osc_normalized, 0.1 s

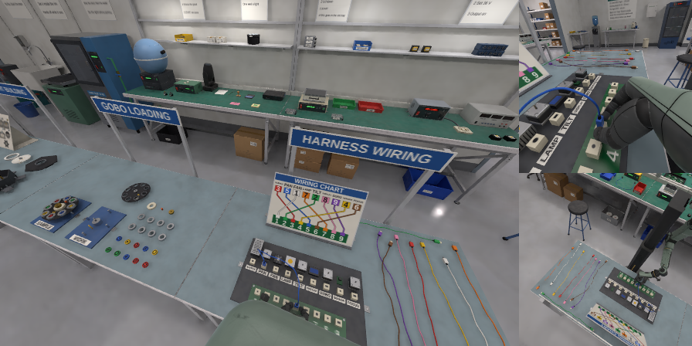R -11 -300 839, -2 -63 -78, -100 -2 5, 10, tips 23 36 149, 21 76 150, 9 54 76, -14 51 68. Base. Head -68 42. Camera 61 -78 1740, 27 -69 -67, -93 -37 0

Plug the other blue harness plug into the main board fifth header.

[0.000, 0.000, 0.000, 0.000, 0.000, 0.000, 0.84, -0.007, 0.005, -0.001, 0.000, 0.000, 0.000, 0.000, -0.006, 0.044, 0.000, -0.006, 0.019, 0.000, 0.000, 0.000, 0.000, 0.000]
